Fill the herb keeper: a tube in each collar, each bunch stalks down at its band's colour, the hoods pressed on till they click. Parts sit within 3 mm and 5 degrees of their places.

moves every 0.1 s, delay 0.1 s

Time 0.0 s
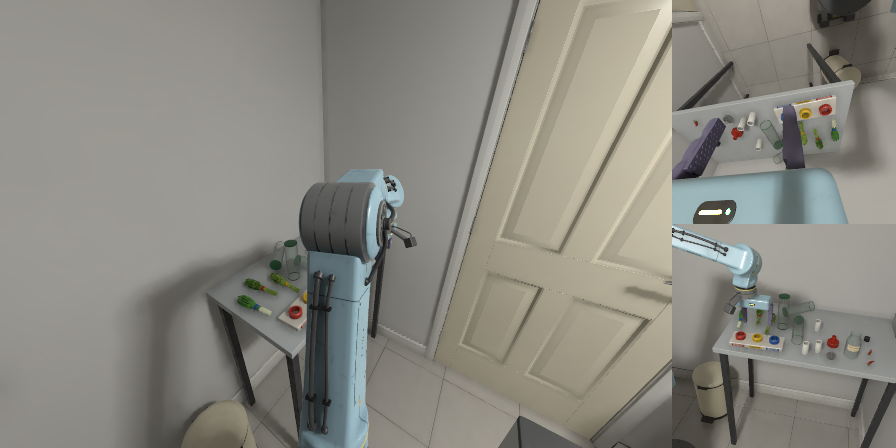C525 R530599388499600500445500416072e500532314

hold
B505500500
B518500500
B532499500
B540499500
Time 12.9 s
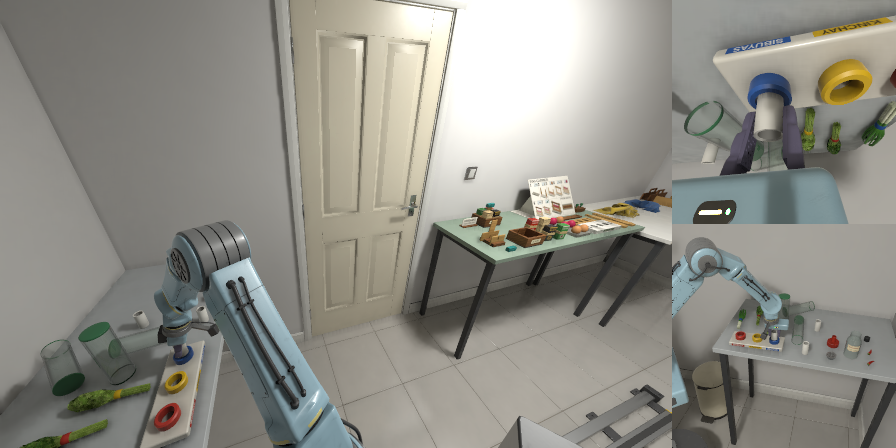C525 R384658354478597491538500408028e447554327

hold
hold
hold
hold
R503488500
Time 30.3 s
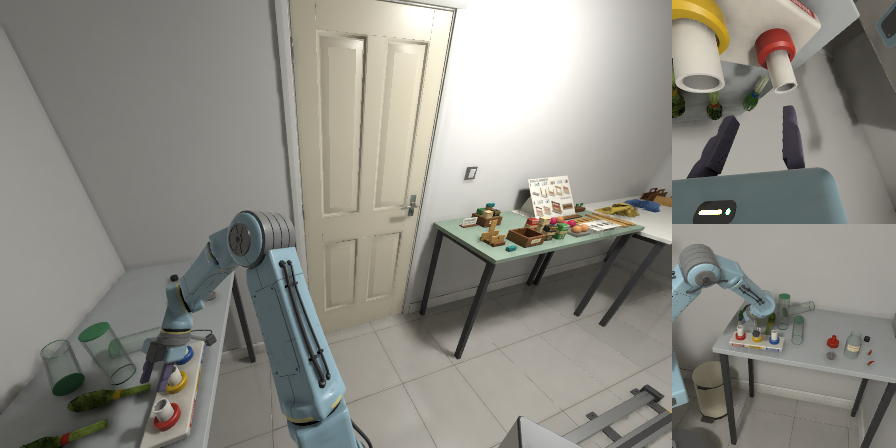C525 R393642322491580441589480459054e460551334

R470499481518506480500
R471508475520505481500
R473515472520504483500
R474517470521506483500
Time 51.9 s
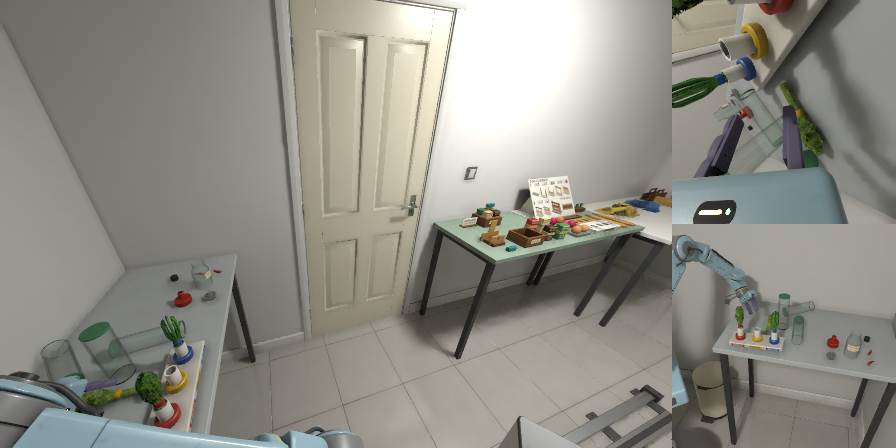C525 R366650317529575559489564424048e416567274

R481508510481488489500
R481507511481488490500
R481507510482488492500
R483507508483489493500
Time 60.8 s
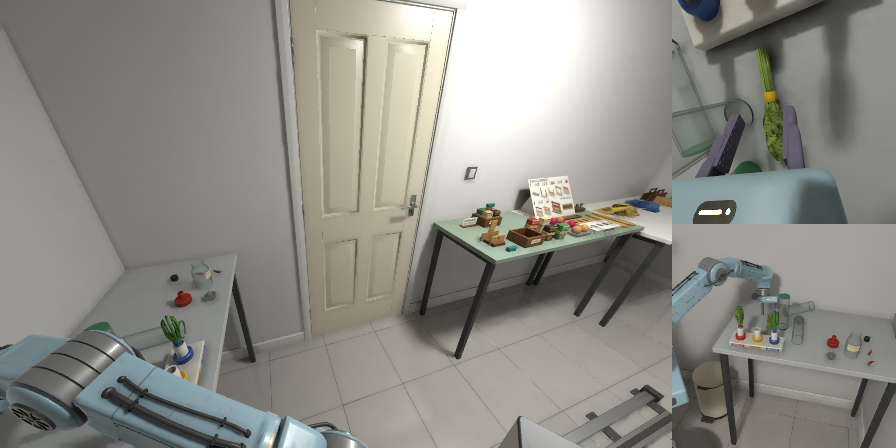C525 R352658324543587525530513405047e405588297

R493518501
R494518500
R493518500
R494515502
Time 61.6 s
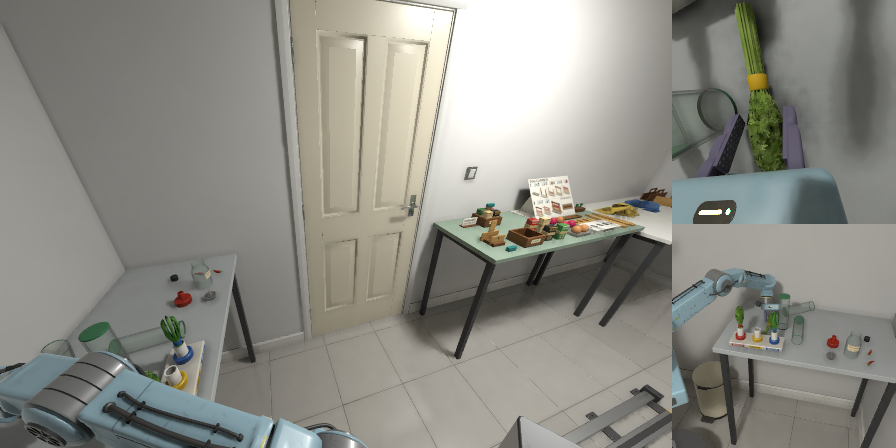C525 R347670326543587525531512406047e401600298

hold
R500500500500500500487
hold
hold
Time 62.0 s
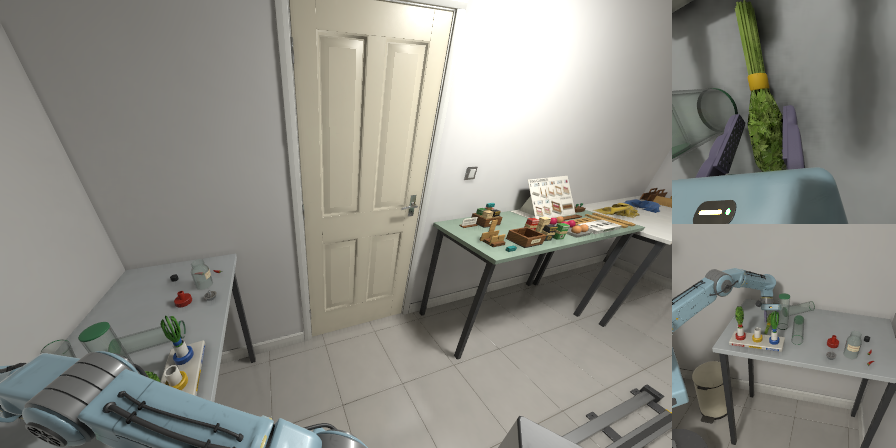C525 R347670326543587525531512406044e401599299

hold
hold
hold
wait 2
R500494500
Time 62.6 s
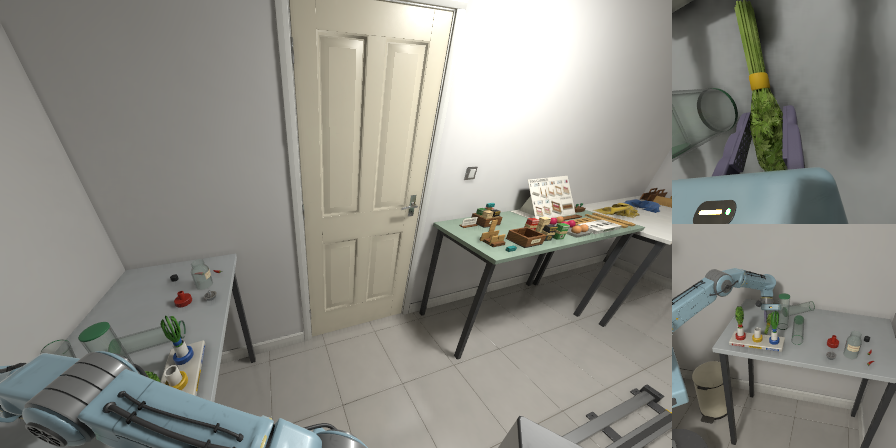C525 R347670326543587525531512406034e401599299

R500487499
R501484498
R502486496499500501500
R501492497
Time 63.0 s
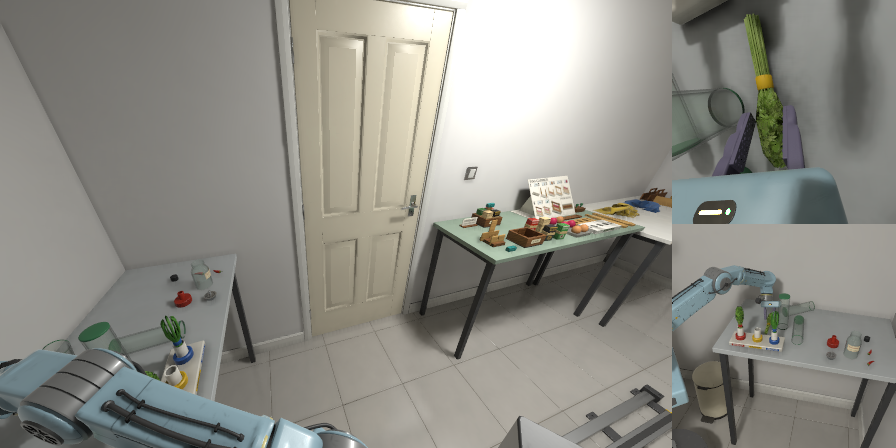C525 R348664325542587525531512406034e402595298

hold
R500501500
hold
R501500500500500500512
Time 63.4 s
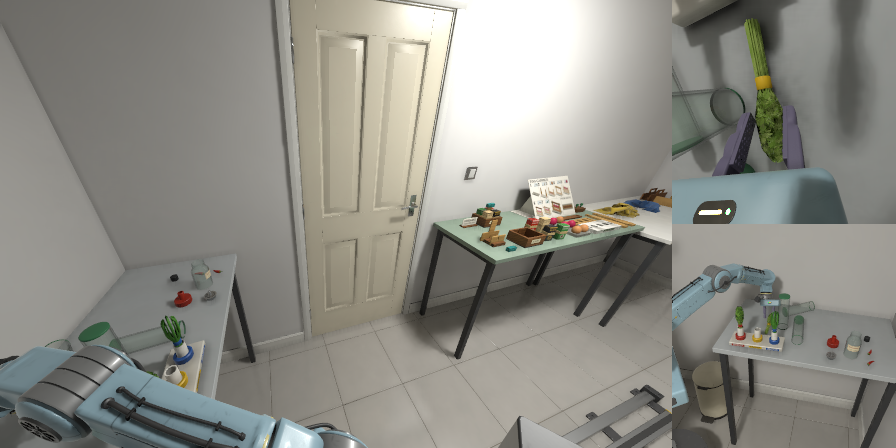C525 R348664325542587524530512405034e402594298

R502500500501500499500
R504500500
R505500499
R505500499
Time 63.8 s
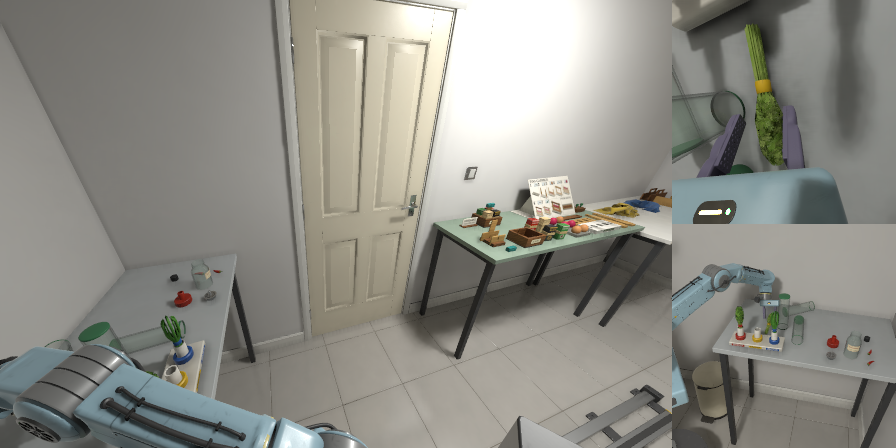C525 R349664325543587525531512406046e403593298

hold
hold
hold
R499504500501499499500
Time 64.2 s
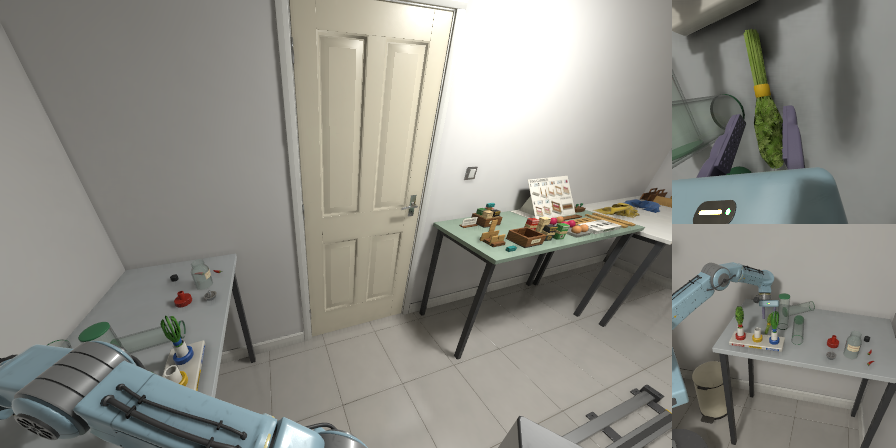C525 R350664324543587525531512406046e403592298

R498508501501498499500
R497511500
R497510500
R495510502
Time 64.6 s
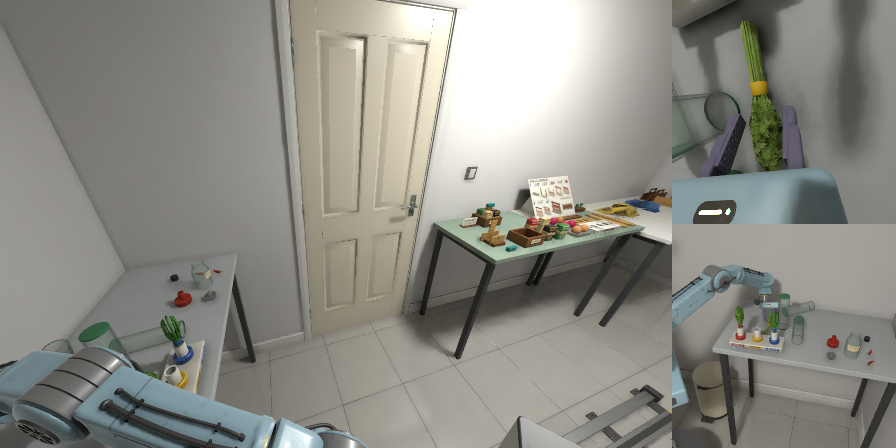C525 R349668325543586527532513406046e402596297

R495509504
R497505503
hold
R500500500
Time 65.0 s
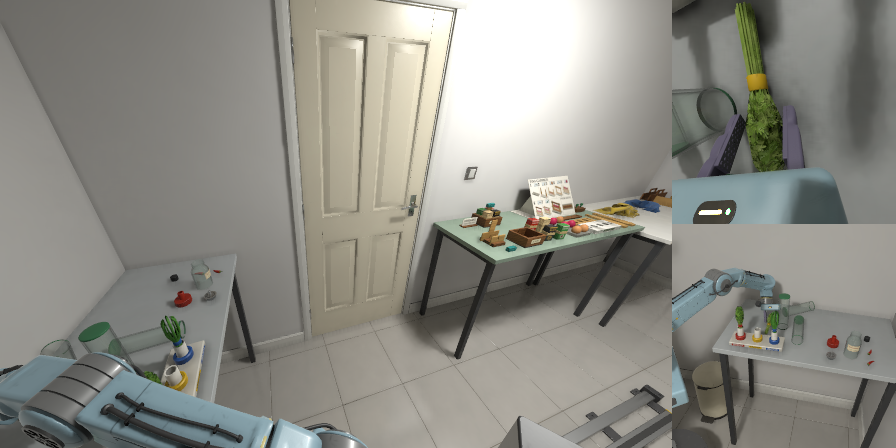C525 R347670326543586527532513406046e401599298

hold
R500500500500500500487
hold
hold
hold
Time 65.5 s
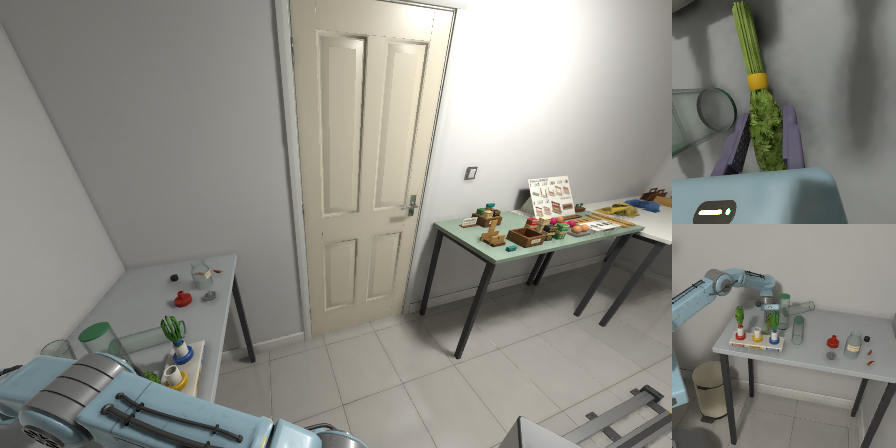C525 R347670326543586527532513406034e401599298

hold
R500500500500500500497
R500500500500500500490
hold
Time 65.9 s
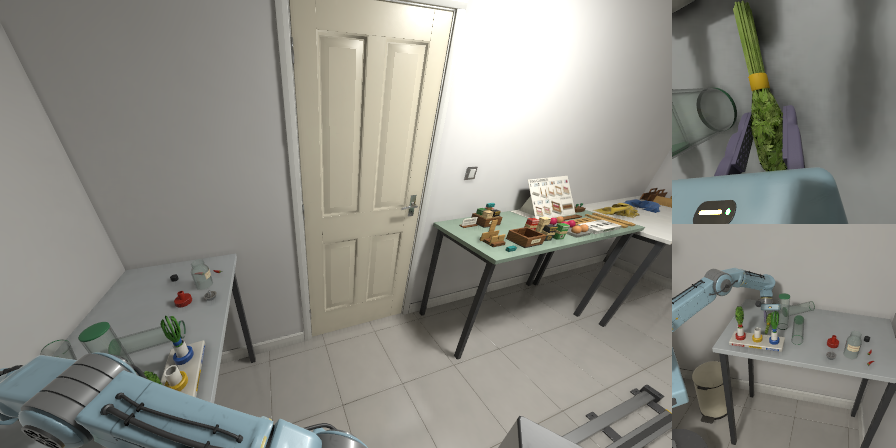C525 R347670326543586527532513406030e401599298

R500500500500500500505
R500499500500500500505
R500494500
R500488500
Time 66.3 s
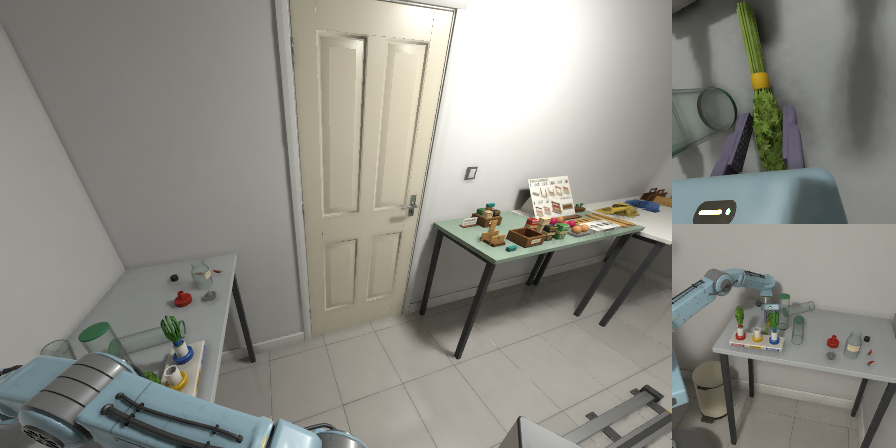C525 R348669326543586527532513406035e401599298

R501485498499500501500
R502486496
R502491497499500501500
hold
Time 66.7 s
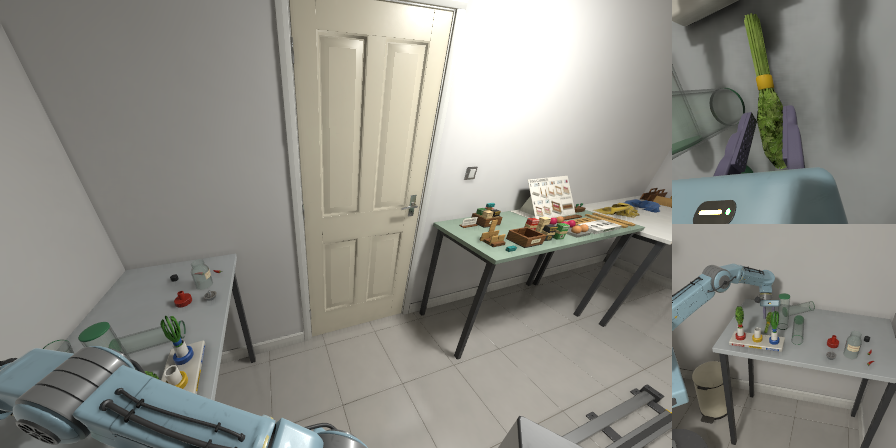C525 R348664325542587526532512406033e402594297

hold
hold
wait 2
R502500500501500500511
R504500500
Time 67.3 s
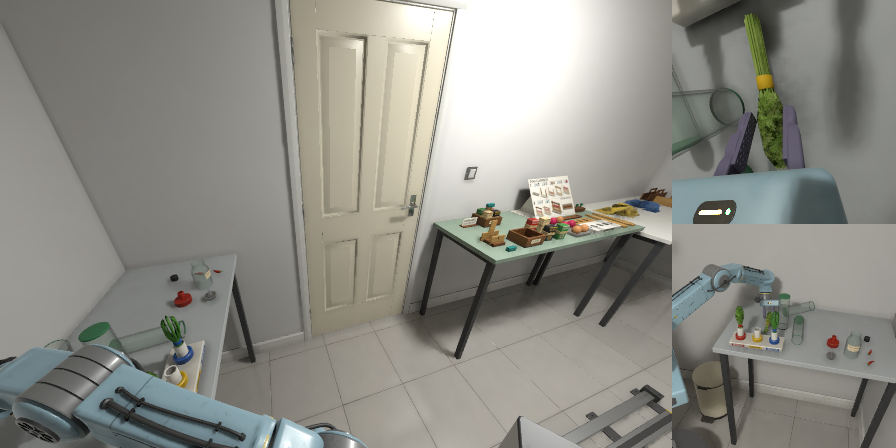C525 R348664325542587526532513406033e403593297

R504502500
R502504501500500499500
R500508501
R497511500
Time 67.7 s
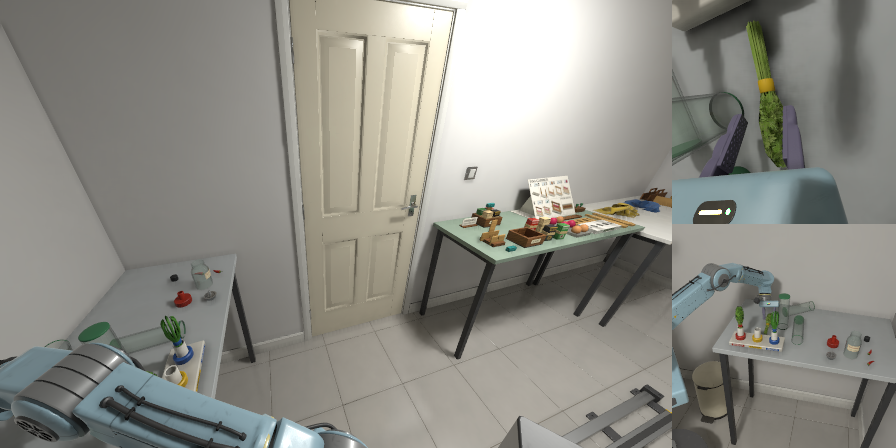C525 R349666325543586526532513406044e403593297

R496512500
R496510500
R499506498499498500500
R501502495497497501500
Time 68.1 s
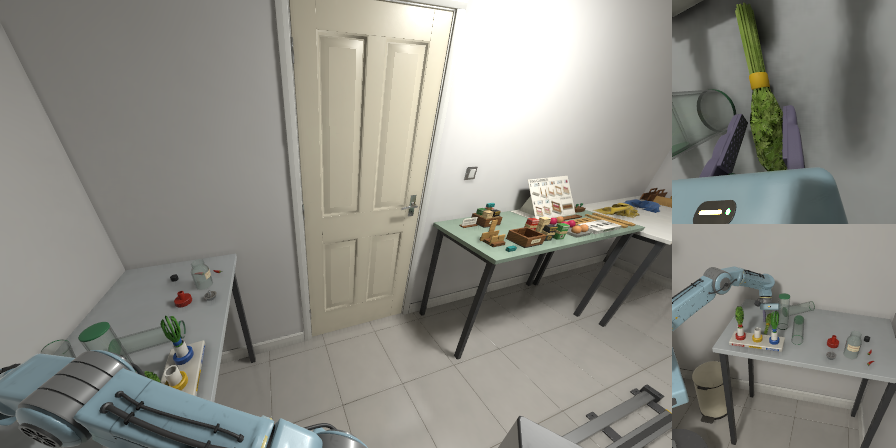C525 R348670324543587526533512406044e402597297

R503500492496496501500
R505500491495495500500
R506500489494494500500
R506499490493494501500e506486507
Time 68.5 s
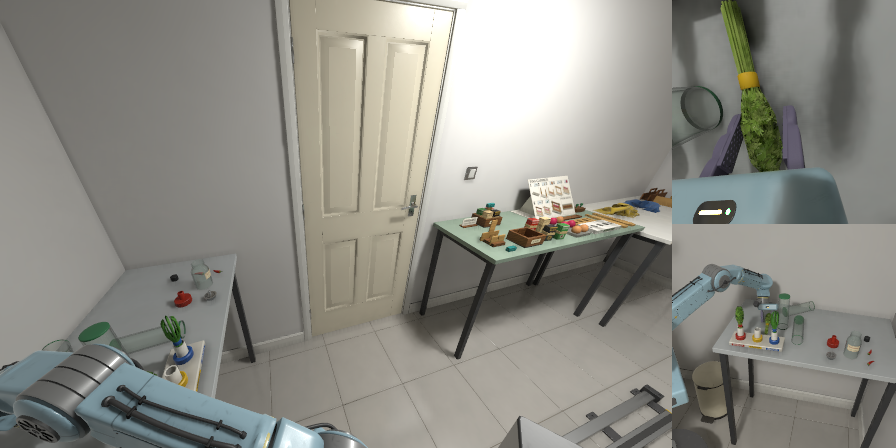C525 R350670321540589523540506409044e403592298

R505499490494495501500e506488507
R504499492496496500500
R503500495
R501500499499499500500
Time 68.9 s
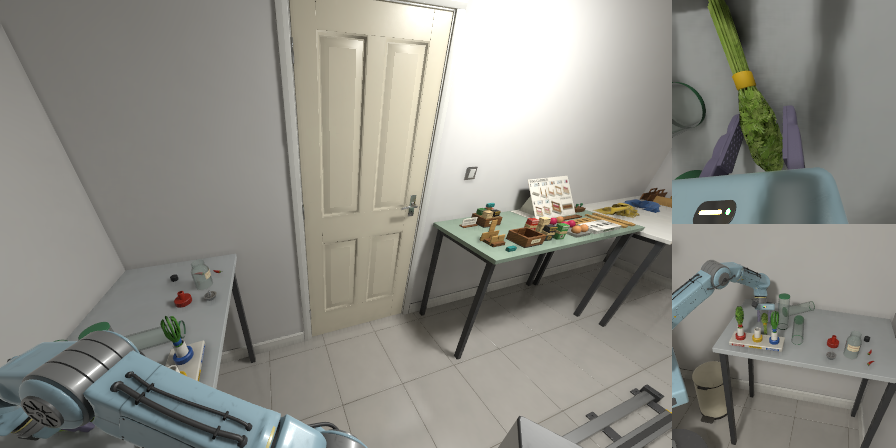C525 R352670317538590520545500411044e405588299

hold
hold
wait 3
R500500502498496503500
R501501505497492505500
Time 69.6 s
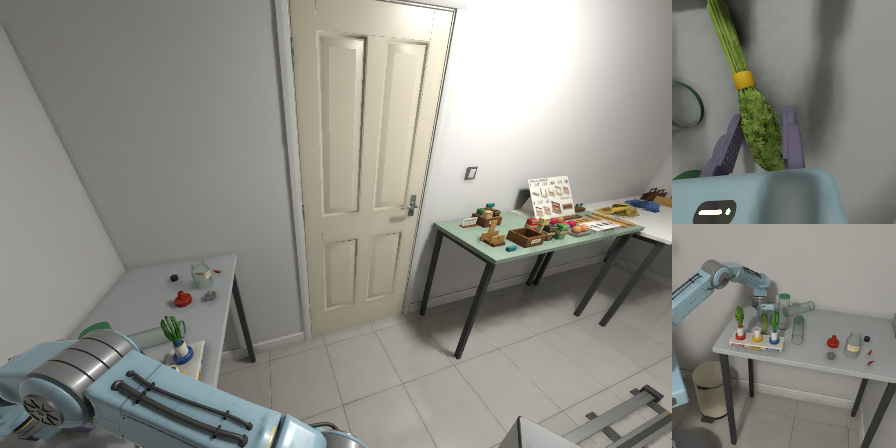C525 R352670317538590519546500411044e405588300

R501500506497491506500
R500501505497492505500
R500500503498496503500
hold
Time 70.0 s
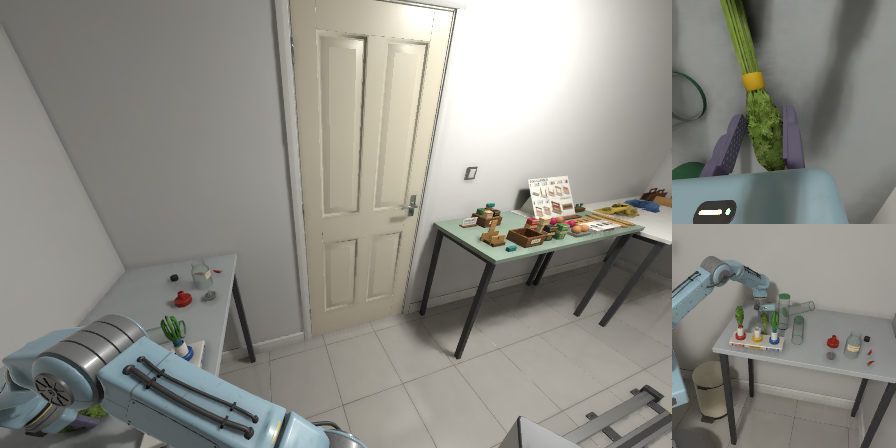C525 R352670319528594519557500418044e409582303

hold
hold
R500500500500500500490
hold
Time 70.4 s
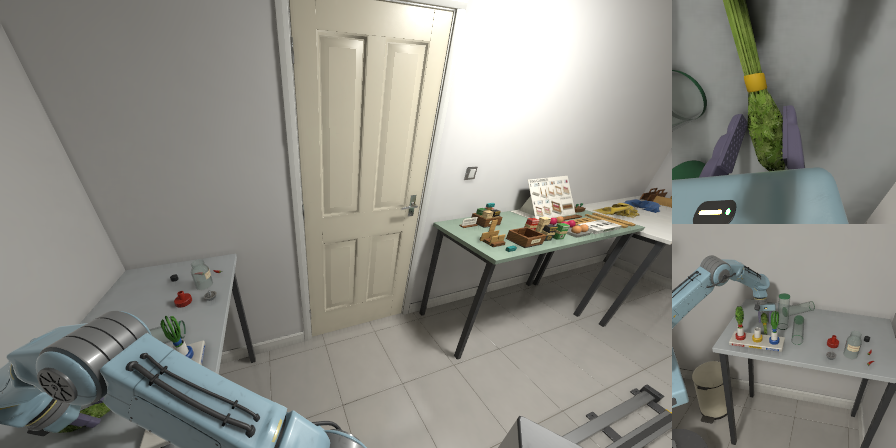C525 R352670319527594519557500418041e409582303

hold
hold
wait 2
R500495500
R500490500
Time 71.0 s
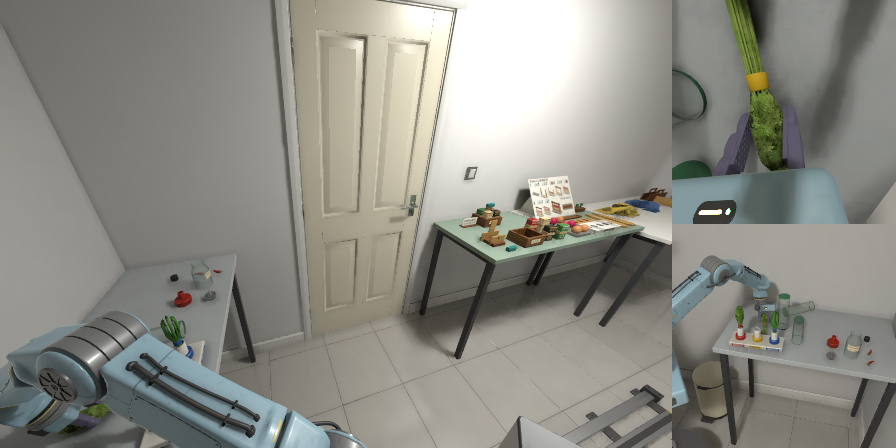C525 R352670319528594519557500418034e409582303

R500486500
R500485500
R500490500
hold
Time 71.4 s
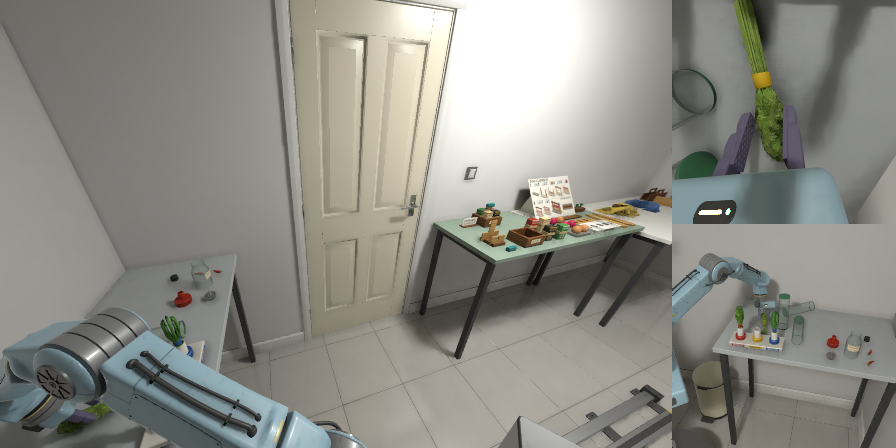C525 R352664319527594519557500418034e411579303

hold
R501501499500500500509
R502502498
R502503497
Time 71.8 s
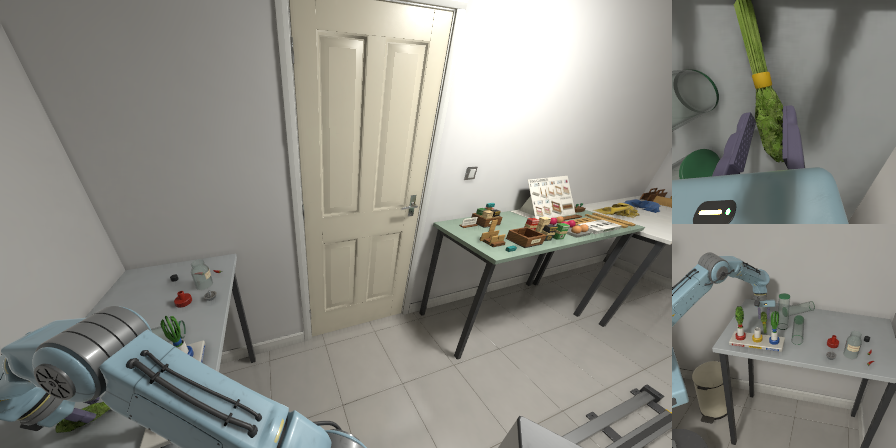C525 R352664319527594519557500418040e411579303

R501505498
R500509499
R500512501
R499511502
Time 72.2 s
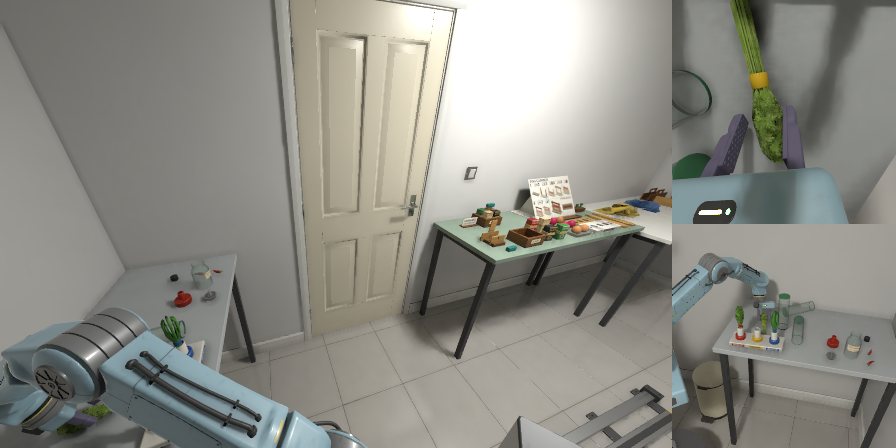C525 R353668319527594519557500418043e410580303

R498509503
R498505502
hold
R500500500
